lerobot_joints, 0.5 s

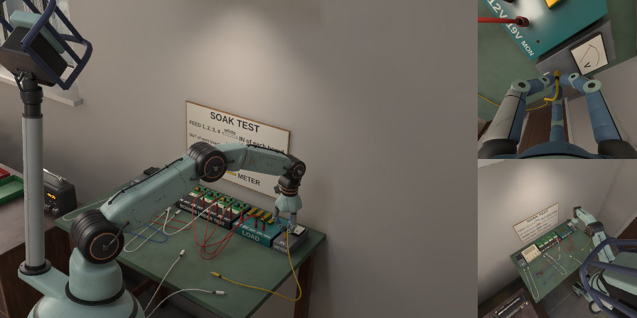R joints 21 55 51 3 66 38, 608 -247 91, 1 -1 -100, 50 -87 1, 11, tips 0 -13 147, 12 7 147, -12 7 147. Torso joints 262. Base. Camera -752 -960 1131, 74 51 -45, 58 -81 3
{"j1.pos": 21.4, "j2.pos": 54.5, "j3.pos": 50.9, "j4.pos": 3.2, "j5.pos": 66.2, "j6.pos": 37.6, "grip.pos": 8, "thumb_x.pos": 0.0, "thumb_y.pos": -13.2, "thumb_z.pos": 146.9, "index_x.pos": 11.7, "index_y.pos": 6.7, "index_z.pos": 147.0, "middle_x.pos": -11.9, "middle_y.pos": 6.9, "middle_z.pos": 147.0, "t1.pos": 261.6, "forward.pos": 0.0, "left.pos": 0.0, "turn_left.pos": 0.0}

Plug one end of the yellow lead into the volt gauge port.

{"j1.pos": 21.4, "j2.pos": 54.5, "j3.pos": 50.9, "j4.pos": 3.2, "j5.pos": 66.2, "j6.pos": 37.6, "grip.pos": 0, "thumb_x.pos": 0.0, "thumb_y.pos": 2.6, "thumb_z.pos": 142.8, "index_x.pos": -1.1, "index_y.pos": -2.2, "index_z.pos": 141.7, "middle_x.pos": -5.1, "middle_y.pos": 3.0, "middle_z.pos": 145.0, "t1.pos": 261.6, "forward.pos": 0.0, "left.pos": 0.1, "turn_left.pos": 0.0}
